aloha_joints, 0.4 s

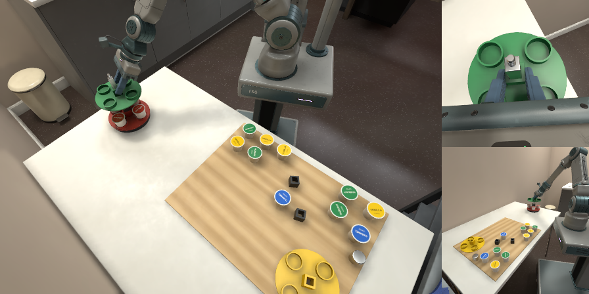R joints 91 35 31 113 45 -1 -71, 345 -530 159, 45 -46 -76, -71 -70 0, 27. Torso joints 484. Base. Camera 862 5 743, -52 -16 -84, -26 97 -3
[1.591, 0.607, 0.539, 1.969, 0.786, -0.024, -1.234, 0.25, 0.484, 0.000, 0.000, 0.000]

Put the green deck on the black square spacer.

[1.676, 0.752, 0.655, 1.978, 0.699, -0.162, -1.242, 0.16, 0.484, 0.000, 0.000, 0.000]
